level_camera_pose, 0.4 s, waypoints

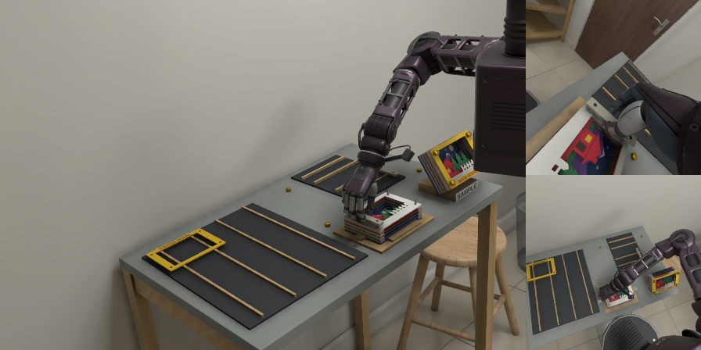R 153 769 1377, 2 100 -2, -68 0 -73, 12, tips 12 27 105, 17 51 105, 3 51 105, -11 49 102, -23 48 92. Base. Camera 834, -5 42 91, 99 11 0
R538692594502600498432500427012t500500500i500500500m500500500r500500500l500500500 B500500500

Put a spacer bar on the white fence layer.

R538694594502600498432500427000t499511497i500493498m500498500r500498499
